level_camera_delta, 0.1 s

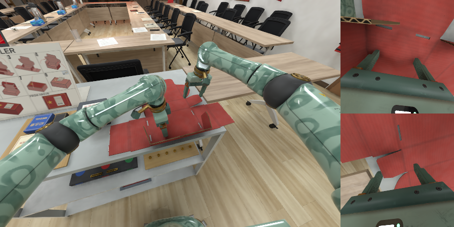R 123 391 482, -14 99 -2, -95 -14 -28, 86. L -35 421 305, 10 99 3, -29 0 96, 94. Base. Head -8 48. Camera 436, 0 75 67, 100 0 0

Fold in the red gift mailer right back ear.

R492481498494499518499 L500511499500500500501 B500500500
